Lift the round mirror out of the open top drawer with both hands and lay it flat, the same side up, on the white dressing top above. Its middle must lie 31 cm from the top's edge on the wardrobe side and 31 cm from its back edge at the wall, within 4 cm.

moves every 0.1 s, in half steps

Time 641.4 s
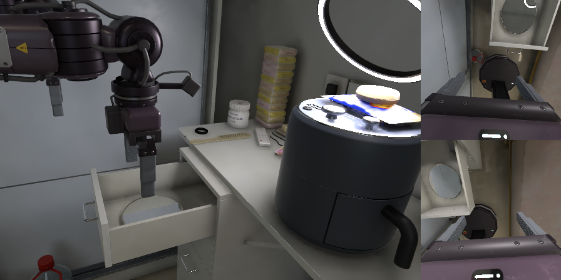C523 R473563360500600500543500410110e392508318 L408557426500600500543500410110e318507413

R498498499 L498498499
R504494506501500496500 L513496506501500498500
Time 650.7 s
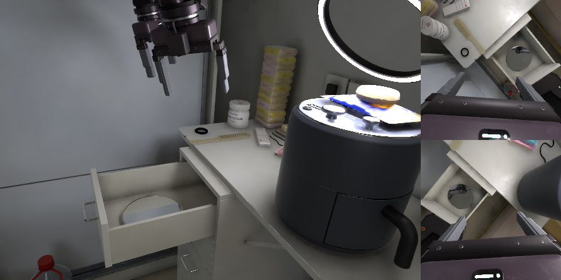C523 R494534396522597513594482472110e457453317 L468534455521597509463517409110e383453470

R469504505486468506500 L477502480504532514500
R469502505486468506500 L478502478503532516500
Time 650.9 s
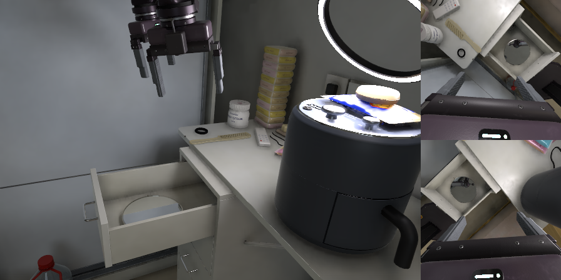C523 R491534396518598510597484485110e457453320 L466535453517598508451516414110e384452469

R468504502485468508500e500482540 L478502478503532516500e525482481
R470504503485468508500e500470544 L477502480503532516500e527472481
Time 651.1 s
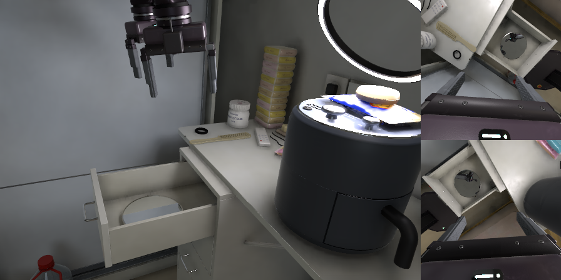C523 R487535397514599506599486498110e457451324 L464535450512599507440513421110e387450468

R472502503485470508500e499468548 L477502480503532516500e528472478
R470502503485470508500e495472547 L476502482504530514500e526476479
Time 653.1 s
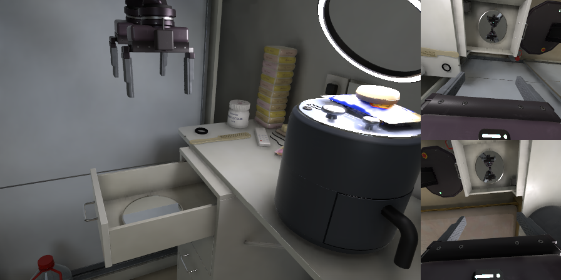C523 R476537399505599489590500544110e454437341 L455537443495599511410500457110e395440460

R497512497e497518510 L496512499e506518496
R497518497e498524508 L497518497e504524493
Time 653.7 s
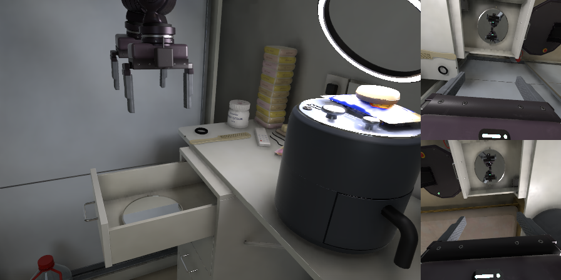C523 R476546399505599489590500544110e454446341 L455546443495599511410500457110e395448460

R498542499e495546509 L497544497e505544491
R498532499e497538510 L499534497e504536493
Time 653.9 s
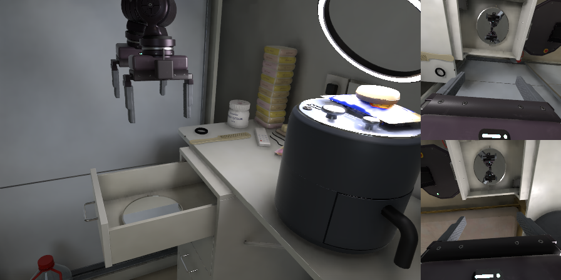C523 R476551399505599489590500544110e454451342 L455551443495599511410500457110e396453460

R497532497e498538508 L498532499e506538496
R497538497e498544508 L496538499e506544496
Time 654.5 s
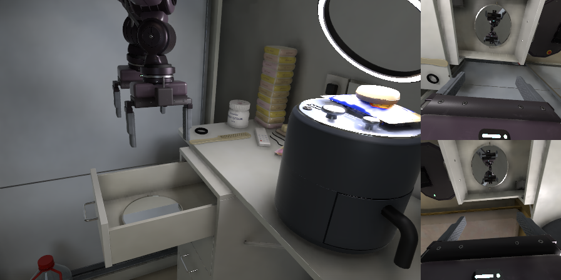C523 R476565399505599489590500544110e454464342 L455564443495599511410500457110e396466460

R496526499e498534508 L496528499e506532494
R496530499e498536508 L498530499e504536495
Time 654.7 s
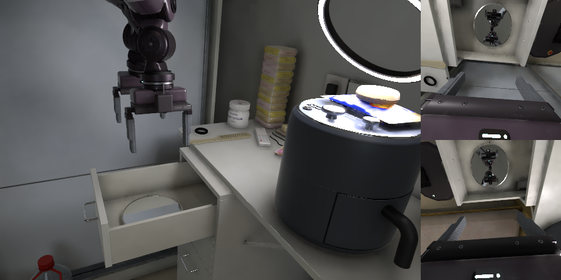C523 R476568399505599489590500544110e454468342 L455568443495599511410500457110e396470460

R499536497e497542510 L498536499e506544496
R499542497e498548508 L498542499e504546493
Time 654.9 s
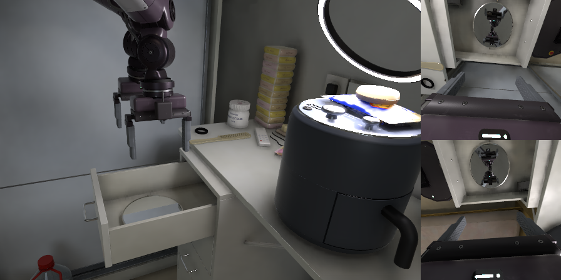C523 R476572399505599489590500544110e454472342 L455572443495599511410500457110e396474460

R499540497e495546509 L498540499e506542494
R499530497e498536508 L496530499e504534495
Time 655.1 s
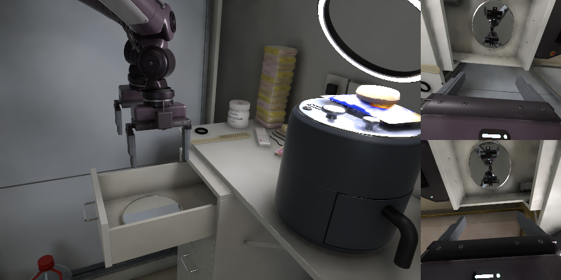C523 R476577399505599489590500544110e454477342 L455577443495599511410500457110e396479460

R496526499e498532508 L496526499e503532497
R496534499e498538508 L496532499e506538494
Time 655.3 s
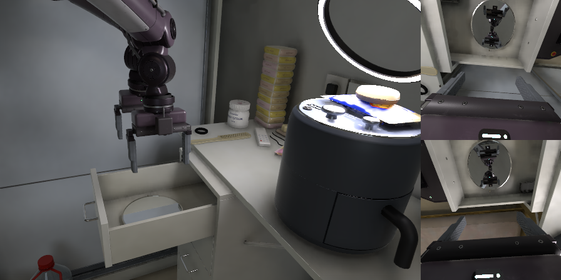C523 R476580399505599489590500544110e454480342 L455580443495599511410500457110e396482460

R499538497e497544510 L499538497e506542494
R499540497e498546508 L499540497e504546493
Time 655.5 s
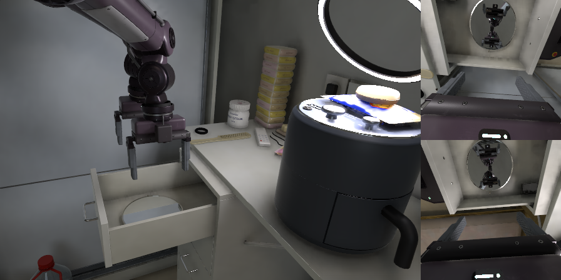C523 R476585399505599489590500544110e454484342 L455585443495599511410500457110e396486460

R499532497e498538508 L498532499e504540495
R499526497e498532508 L498526499e504532495
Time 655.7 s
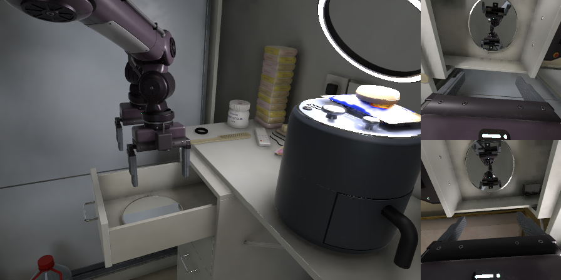C523 R476589399505599489590500544110e454488342 L455589443495599511410500457110e396491460

R496530499e498534508 L496530499e504532493
R496528499e498534508 L496528499e506532494
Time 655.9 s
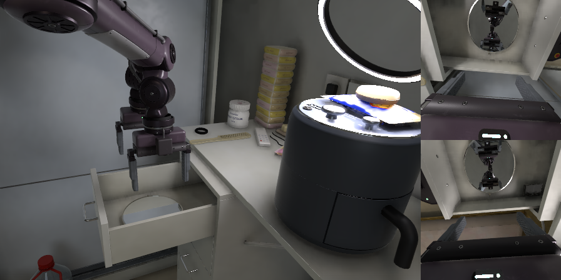C523 R476592399505599489590500544110e454492342 L455592443495599511410500457110e396494460

R499528497e498536508 L498530499e504534495
R499528497e498534508 L498530499e504534495
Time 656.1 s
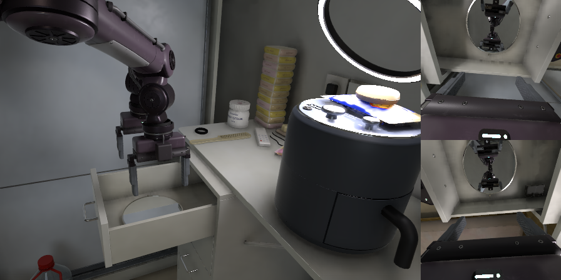C523 R476595399505599489590500544110e454495342 L455595443495599511410500457110e396497460

R499528497e498532508 L498528499e504532495
R498530499e498534508 L498528499e504534493
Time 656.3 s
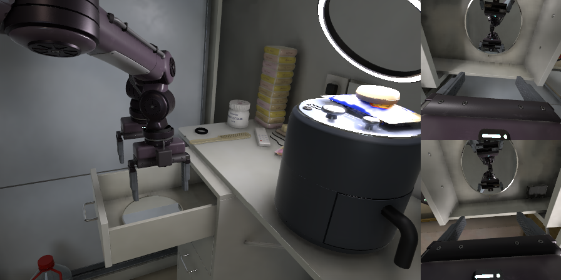C523 R476599399505599489590500544110e454498342 L455599443495599511410500457110e396501460

R496528499e498534508 L496528499e506534496
R496532499e498538506 L497532497e504536495
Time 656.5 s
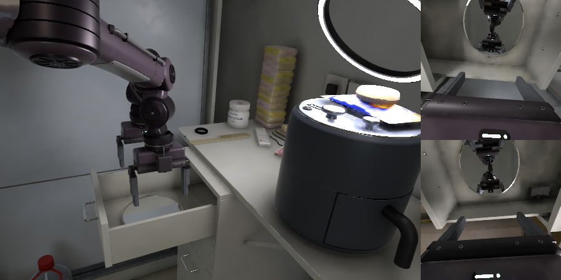C523 R476602399505599489590500544110e454502342 L455602443495599511410500457110e396504460

R499536497e498542506 L498534499e504540495
R499536497e498542508 L498534499e506542496
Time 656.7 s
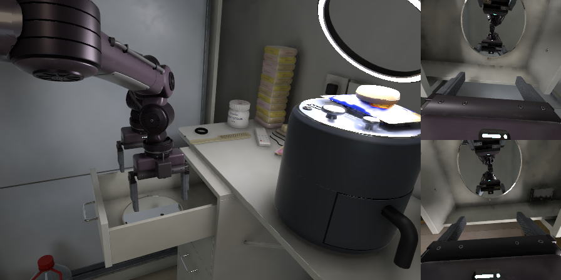C523 R476606399505599489590500544110e454506342 L455606443495599511410500457110e396508460

R499538497e498544508 L498540499e504542495
R499538497e498544508 L499540497e504542493
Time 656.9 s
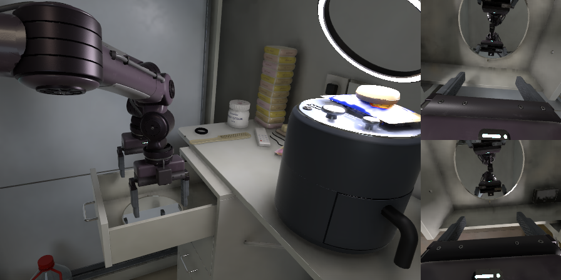C523 R476611399505599489590500544110e454511342 L455611443495599511410500457110e396513460

R499534497e498540508 L499534497e504538493
R498530499e498534508 L498528499e504534495
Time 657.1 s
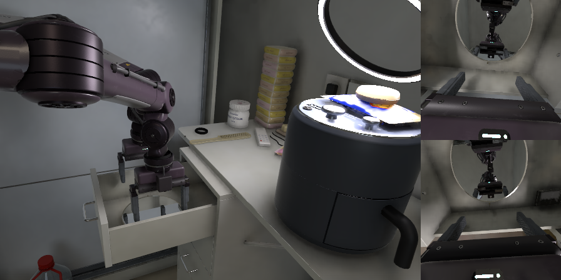C523 R476615399505599489590500544110e454515342 L455615443495599511410500457110e396517460

R496532499e498536508 L498530499e504536495
R496530499e498536506 L496532499e504536495
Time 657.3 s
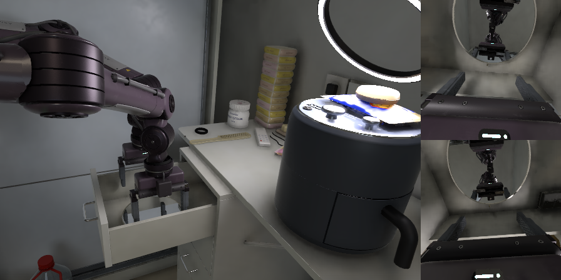C523 R476619399505599489590500544110e454518342 L455618443495599511410500457110e396521460

R499530497e498536506 L498530499e504534495
R499526497e498534506 L498526499e503534497
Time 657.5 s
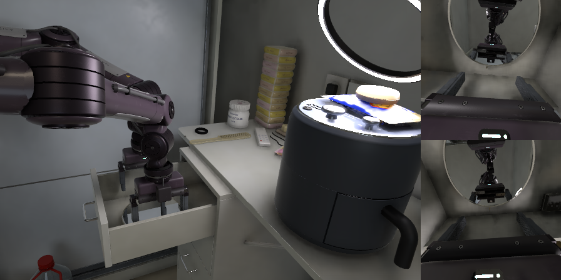C523 R476622399505599489590500544110e454522342 L455622443495599511410500457110e396524460

R499520497e499530504 L498520499e503530499
R498512499e498522506 L498512499e505522497
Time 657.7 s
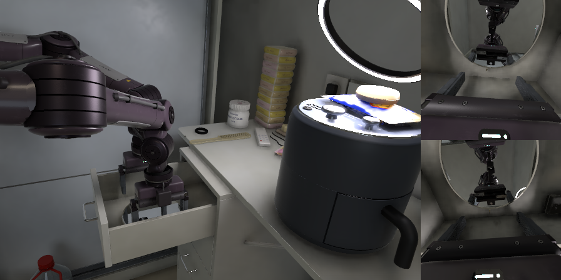C523 R476625399505599489590500544110e454525342 L455625443495599511410500457110e396527460

R499506497 L496504499
hold
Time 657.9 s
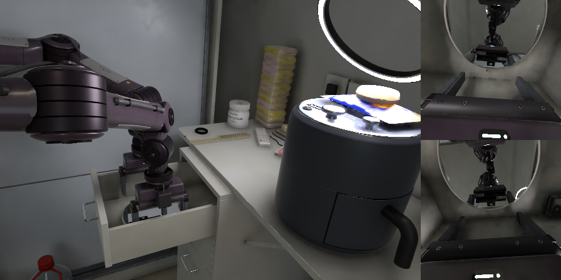C523 R476625399505599489590500544110e454526341 L455625443495599511410500457110e395528460

hold
L498502499
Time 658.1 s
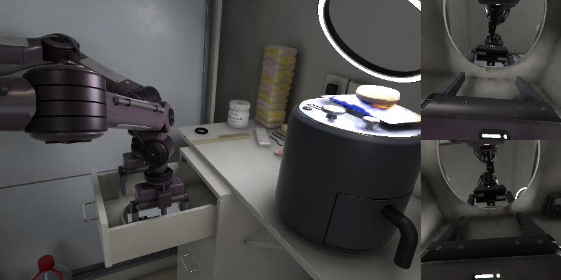C523 R476625399505599489590500544110e454526341 L455625443495599511410500457110e395528460

R498500499
hold
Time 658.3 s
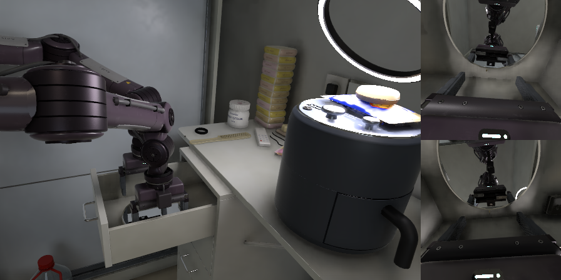C523 R476625399505599489590500544110e454526341 L455625443495599511410500457110e395528460

R498502499 L499500497
R500504500 L499504497
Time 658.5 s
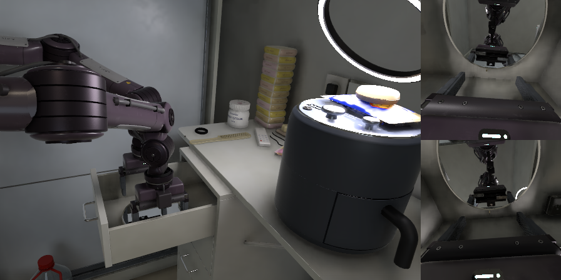C523 R476626399505599489590500544110e454526342 L455626443495599511410500457110e396528460

R500506500e493498515 L500506500e509498490
R500506500e492492518 L500506500e509490490
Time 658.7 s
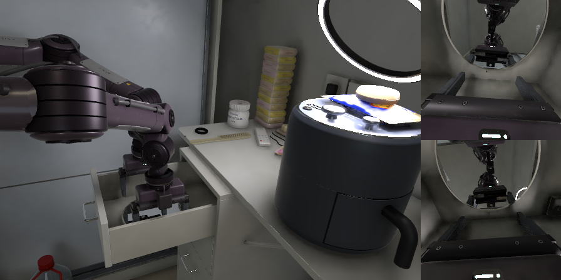C523 R476627399505599489590500543110e454526342 L455627443495599511410500457110e396528460

R502506501 L500506500e507496490
R503506499500502500500 L500508500
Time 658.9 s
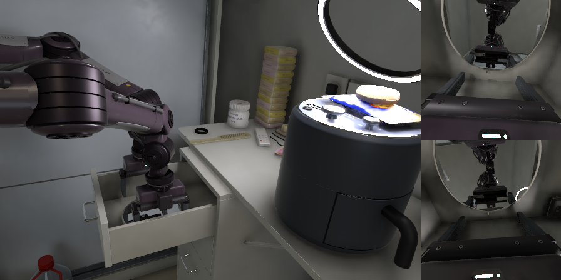C523 R477627399505599489590500544110e453525343 L455627443495599511410500457110e397527459

R501508498 L500508500
R498508499 L498508499
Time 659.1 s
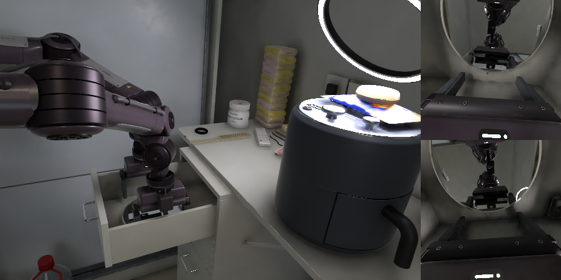C523 R477628399505599489590501543110e453526344 L456628443495599511410500457110e397528459

R498510499 L498508499
R498510499 L498510499
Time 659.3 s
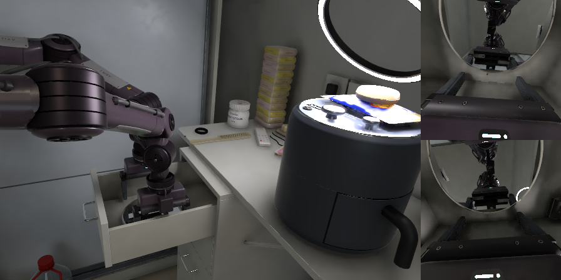C523 R477630399505599489590500543110e453527344 L456629443495599511410500457110e397528458

R499510497 L498510499
R499508497 L498508499
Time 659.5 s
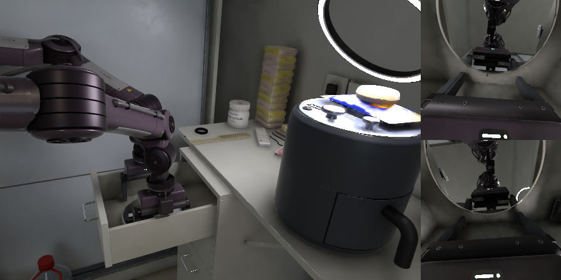C523 R477631399505599489590500543110e453527345 L456631443495599511410500457110e397529458

R498506499 L498506499
R498506499 L498506499
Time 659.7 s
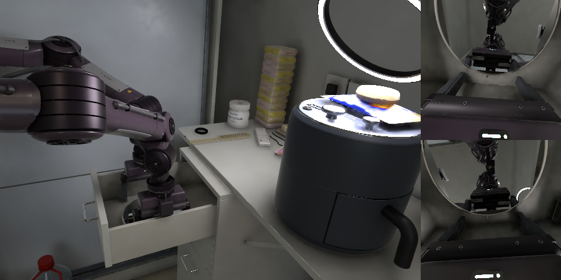C523 R477632399505599489590500543110e453528345 L456632443495599511410500457110e397530458

R499506497 L498506499
R499506497 L498506499
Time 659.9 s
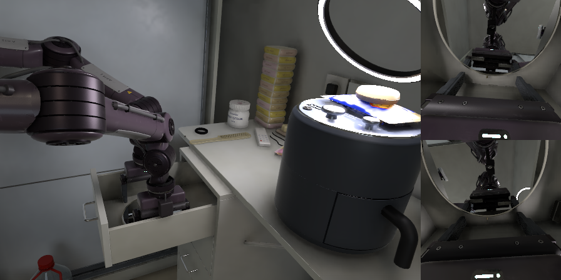C523 R477632399505599489590500543110e453528345 L456632443495599511410500457110e397530458

R499508497 L498508499
R499500497 L498500499
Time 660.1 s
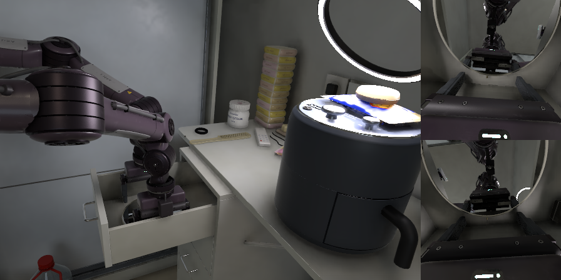C523 R477632399505599489590500543110e452528345 L456632443495599511410500457110e397530457

hold
hold
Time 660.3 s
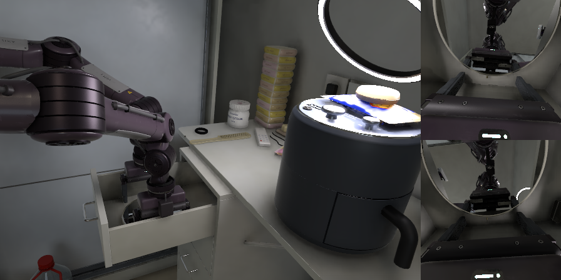C523 R477632399505599489590500543110e452528345 L456632443495599511410500457110e397530457

hold
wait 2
R497498497500500500490 L498498499500500500490
